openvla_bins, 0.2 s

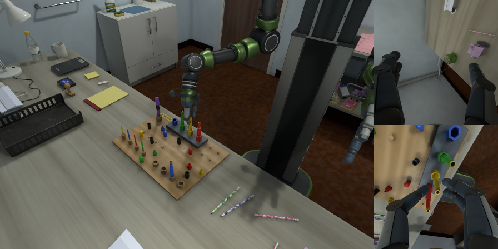R 14 -29 1029, 6 73 68, 27 -67 69, 25, tips 0 -22 145, 12 21 147, -12 21 147. L 368 51 505, -51 84 -19, 31 39 87, 126, tips 0 75 145, 12 -74 147, -12 -74 147. Base. Camera 775, -1 -76 -65

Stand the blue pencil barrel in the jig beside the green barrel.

126 121 112 128 128 128 52 128 128 128 128 128 128 128 128 128 128 128 128 128 128 128 255 128 128 128 128 128 128 128 128 128 128 128 128
